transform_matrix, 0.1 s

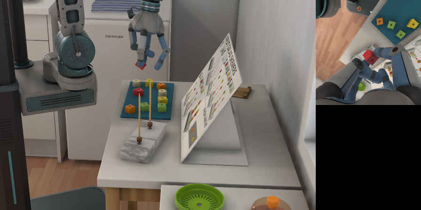R 251 -270 218, -20 -12 -97, 85 -52 -12, 3, tips 0 28 121, 31 0 158, 0 51 158, -9 0 155. Base. Camera -301 -1711 810, 35 83 -43, 92 -38 2
matrix: 0.493 0.846 -0.204 0.251 0.846 -0.521 -0.117 -0.270 -0.205 -0.115 -0.972 0.218; gripper: 0.003; thumb: 0.000 0.028 0.121; index: 0.031 0.000 0.158; middle: 0.000 0.051 0.158; ring: -0.009 0.000 0.155
base: 0.000 0.000 0.000

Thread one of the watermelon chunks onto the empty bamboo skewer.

matrix: 0.715 0.671 -0.197 0.243 0.647 -0.742 -0.178 -0.286 -0.266 0.000 -0.964 0.232; gripper: 0.004; thumb: 0.000 0.029 0.121; index: 0.022 0.000 0.155; ring: -0.002 0.000 0.151
